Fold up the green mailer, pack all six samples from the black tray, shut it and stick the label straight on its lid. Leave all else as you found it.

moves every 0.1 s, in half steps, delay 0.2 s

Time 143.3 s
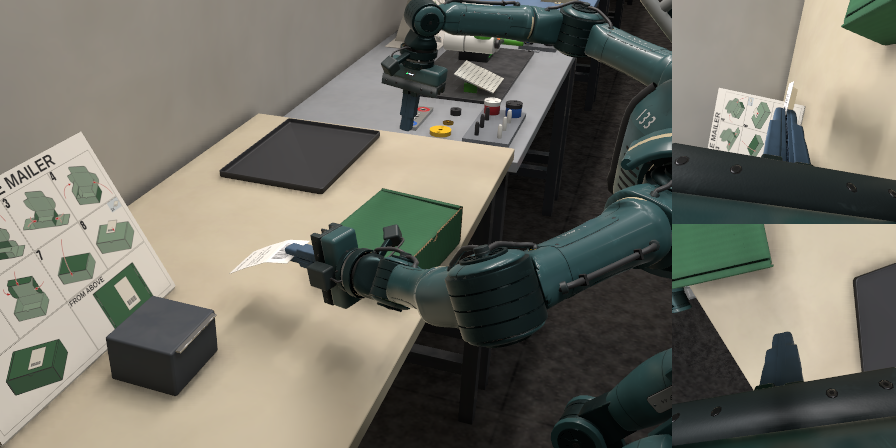C527 R532646625491599505412490546000e611600634 L480655526430516569516598493000e536611423

L580498607e457504605
L588498600500504500500e465506608
L596498589500504500500e475510605
L605498573500506500500e485514599
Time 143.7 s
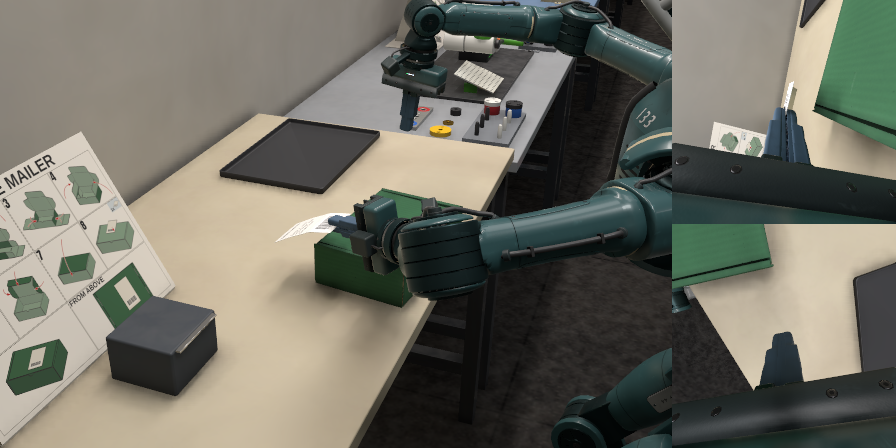C527 R532647625491599505412490546000e611600634 L496655549432516571515599492000e525611444

L610500561e492518598
L600510546500504500500
L582526533
L550536516
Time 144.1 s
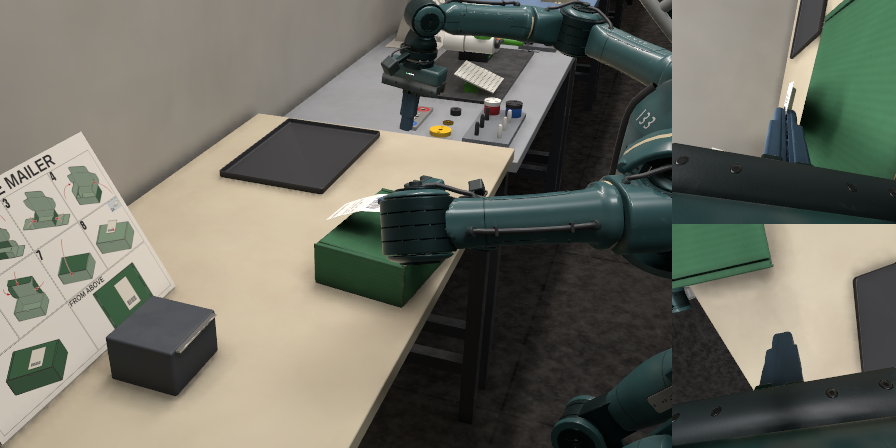C527 R532646625491599505412490546000e611600634 L518655566434516573515598492000e521614466

L525538505
L510536497
L506532494e504516507
L504522495
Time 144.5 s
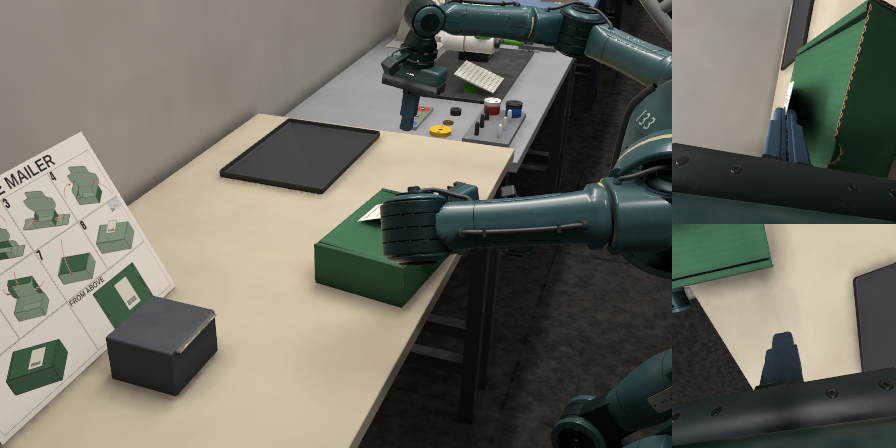C527 R532647625491599505412490546000e611600634 L530661570435516574515598491000e522622476

L502508499
hold
hold
hold
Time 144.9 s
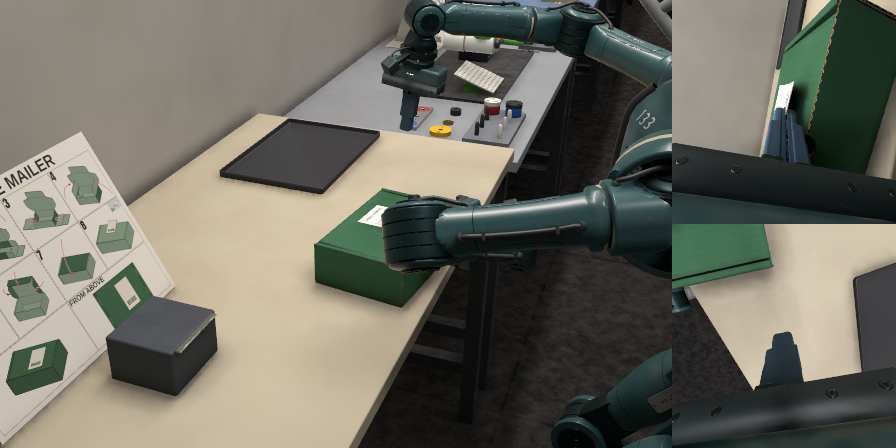C527 R532647625491599505412490546000e611600634 L531666570435516574515599491000e523625477

hold
hold
L499500503
hold
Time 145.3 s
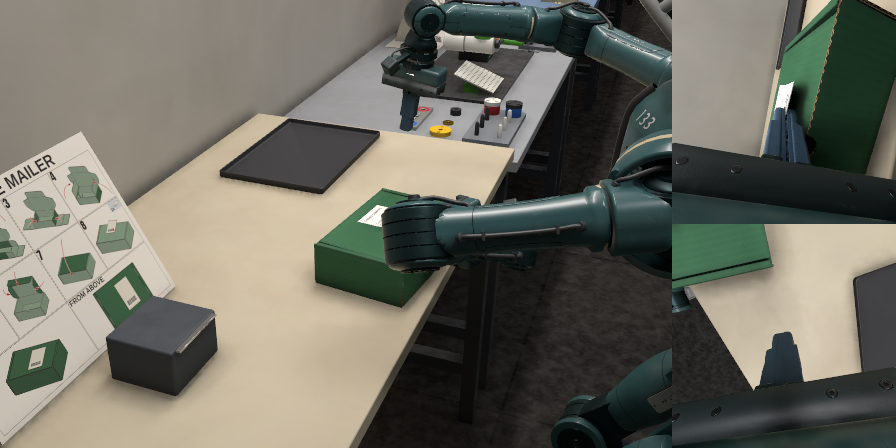C527 R532647625491599505412490546000e611600634 L531666570435516574515598491000e523625477

hold
hold
R478514451
R454530402
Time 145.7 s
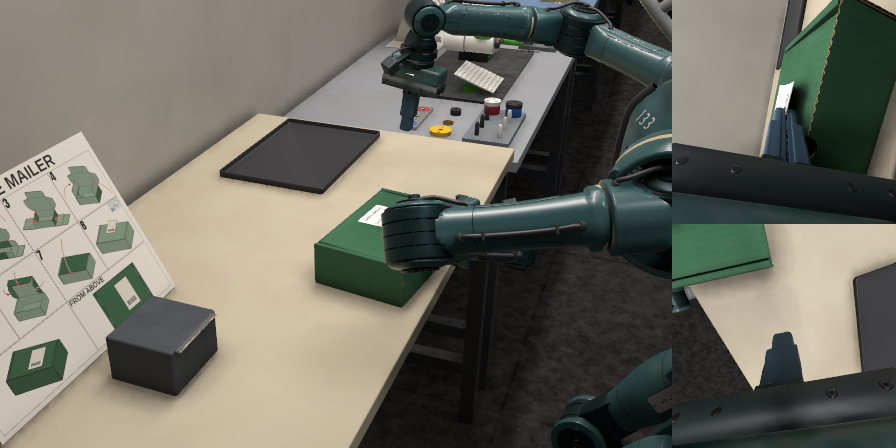C527 R532647625491599505412490546000e611600634 L531666570435516574515598491000e523625478

R442538377
R445534382500502500500e434508440
R448536383e431508431
R448540387500502500500e438514427
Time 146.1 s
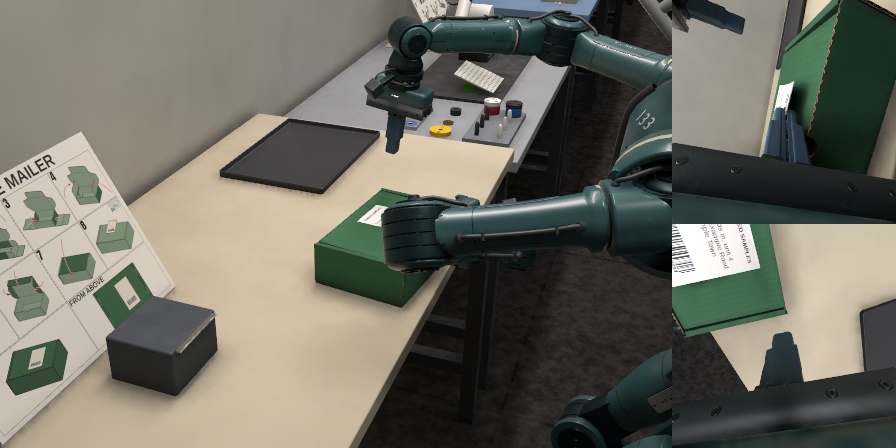C527 R523652606491599505412490547000e601602627 L531666570435516574515598491000e523625478

R458560409
R470574445
R485566476
R493546492
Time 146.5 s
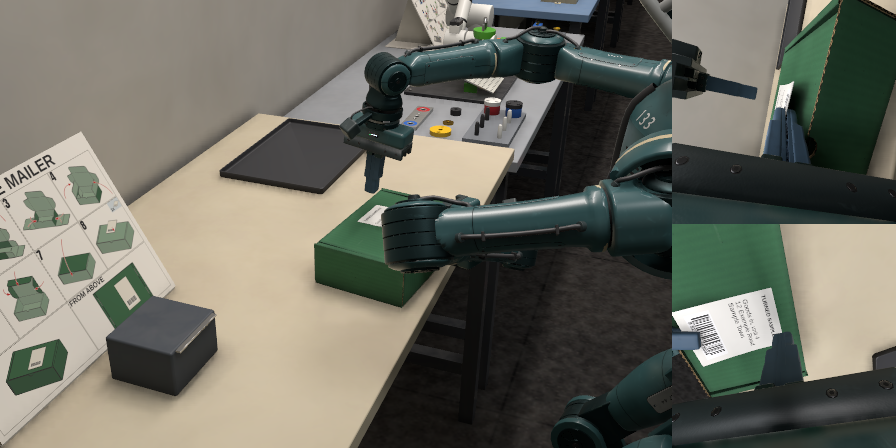C527 R513663585491599505413490547000e588606613 L531666570435516574515598491000e523624478

R500522500
hold
hold
L502496499502500499510
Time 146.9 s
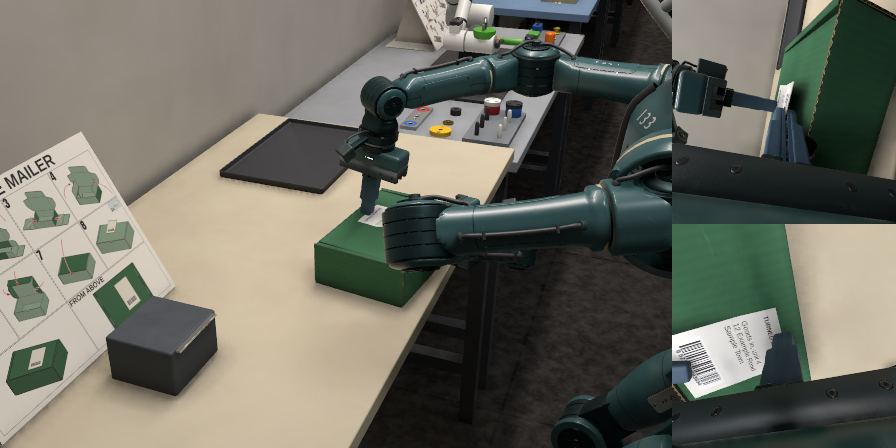C527 R512670583491599505413489548000e586611610 L531666570435516574515599491000e523624478

L504492498
L514492492
L526494486
L535494481
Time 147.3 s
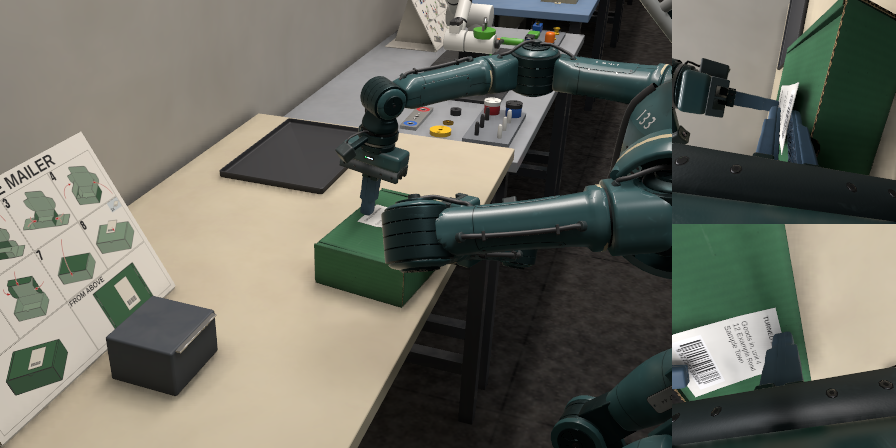C527 R512670583491599505413489548000e586611610 L531665570435516574515599492010e523624477

L527494483497502499497
L512496496485506492500
L496498505472510486491
L489500508464514483500e491428484
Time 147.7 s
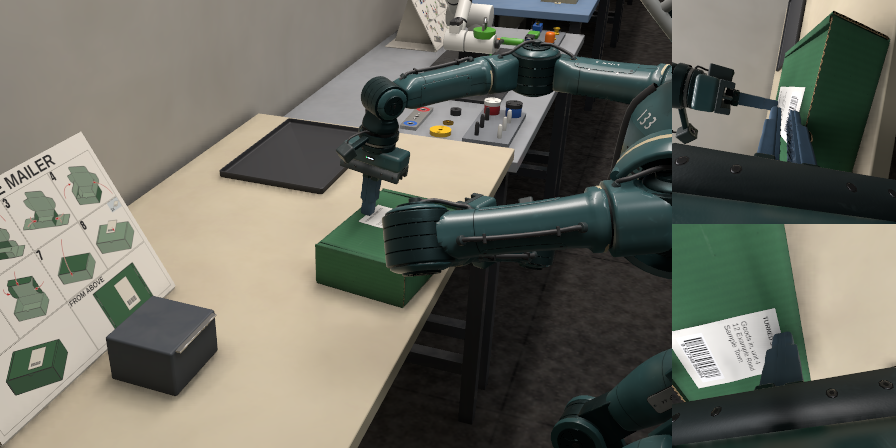C527 R512670583491599505413490548000e586611610 L537664566436518575516598490005e523625477

L489502508465514482500e494428489
L482506512478508489500
L475516513
L481526510499500498500
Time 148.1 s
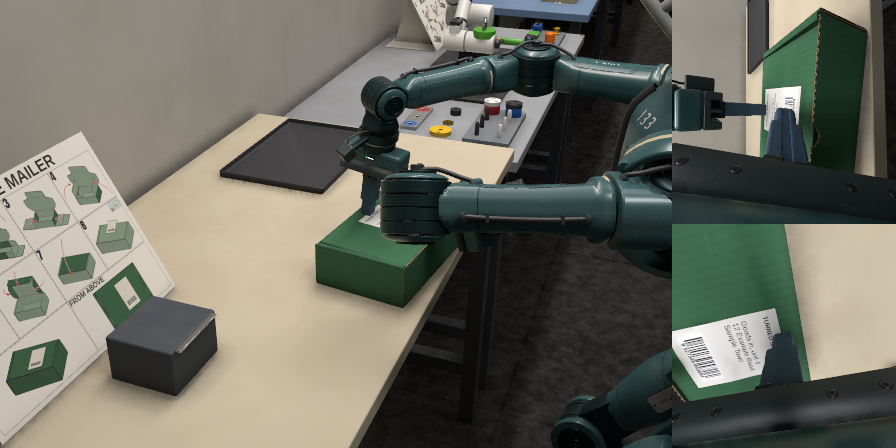C527 R512670583491599505413490548000e586611610 L535664568446542573525591466000e522613474

R501508502 L491530505
R515510494 L498518501
R533510485
R547512477e515494524
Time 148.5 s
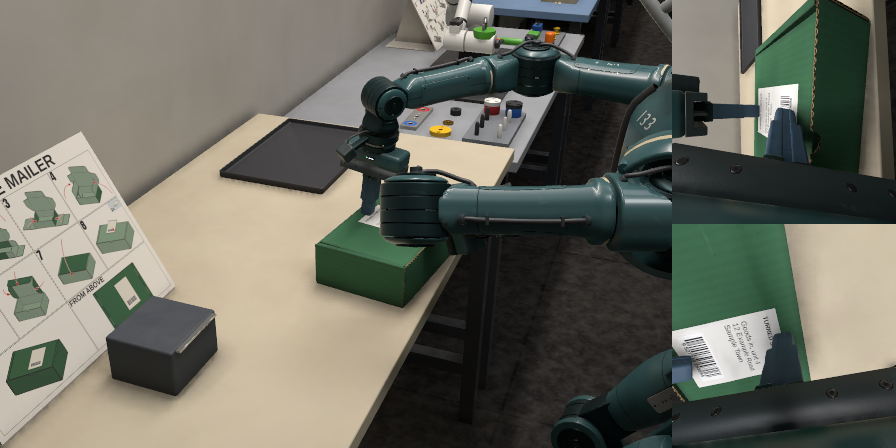C527 R512670583490599506413489548000e586611610 L532667570446543573525590465000e522614474

R547512474e518494524 L498512501
R547512474498500496500
R547512474
R548514476
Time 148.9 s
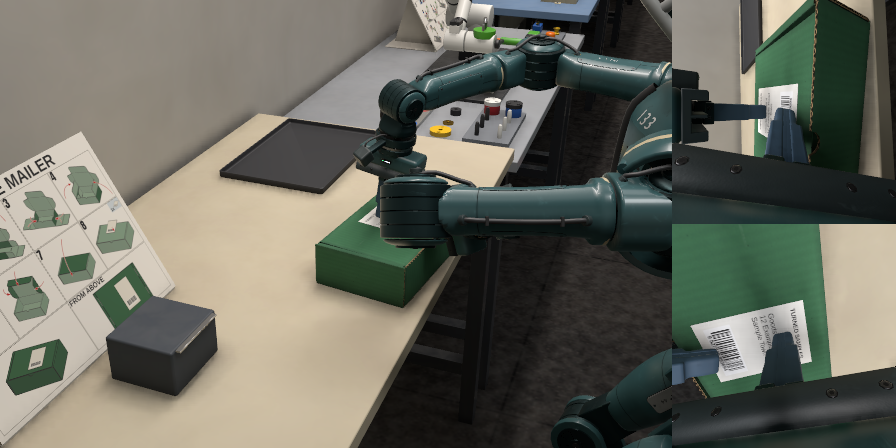C527 R520670579489599506413487547000e589610614 L532667570446543573525590466000e522614474

R547508477 L498506501
R534476486 L495478498
R518440504498502496510 L486448491499500498510
R523426542498514501508 L461438466500504500507e500444429
